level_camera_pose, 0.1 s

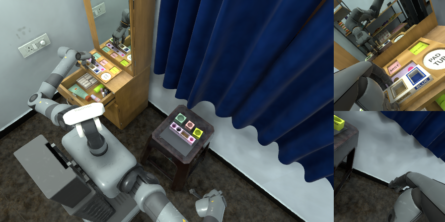R 365 1234 185, -1 100 0, 85 0 53, 96, tips 17 -13 122, 29 106 123, 6 107 125, -18 107 121. L -406 1189 1034, 6 100 7, -63 9 -77, 34, tips 17 -21 123, 26 -71 125, 6 -71 124, -13 -42 57. Base. Camera 1365, 10 86 50, 99 -11 0
R591808296499600500585500553096t500500500i500500500m500500500r500500500 L398797509506600507437509423034t500500500i500500500m500500500r500500500 B500500500

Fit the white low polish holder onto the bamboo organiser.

L398798509506600507437509423019t500494500i500503500m500502500
